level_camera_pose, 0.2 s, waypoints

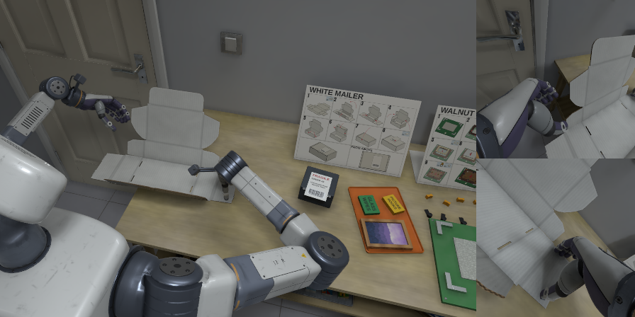R -27 879 728, 0 100 2, -5 -2 100, 86, tips 15 -7 123, 21 95 126, 4 92 124, -12 96 122, -28 97 106. L -394 792 920, 57 73 -37, -37 -17 -91, 56, tips 15 -11 124, 21 -82 125, 4 -83 125, -12 -82 121, -27 -85 109. Base. Camera 894, 1 72 69, 100 -2 0
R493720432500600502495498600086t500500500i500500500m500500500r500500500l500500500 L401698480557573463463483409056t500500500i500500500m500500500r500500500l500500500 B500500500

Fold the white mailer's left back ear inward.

R494724431500600501495499600071t500505501m500503501l499500500 L402699480556574463463482409055t500499500i500501500m500501500r500501500l500501500
